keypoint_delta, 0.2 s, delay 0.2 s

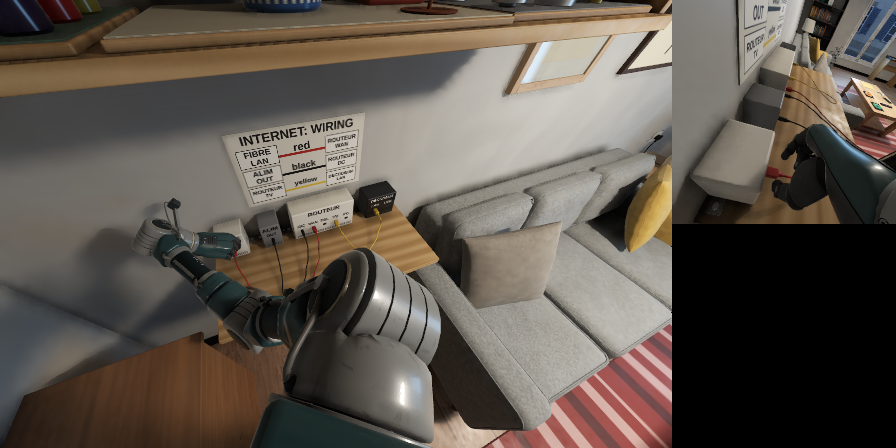R -350 602 430, -10 94 32, 98 4 20, 18, tips 12 26 124, 15 73 125, 7 44 69, -10 42 60, -22 40 55. Base. Head -75 48. Camera 690, 0 74 67, 100 0 0

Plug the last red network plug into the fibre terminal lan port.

R573457442480501477478499506t503498500i500497500m500499505r500499505l500499504 B500500500
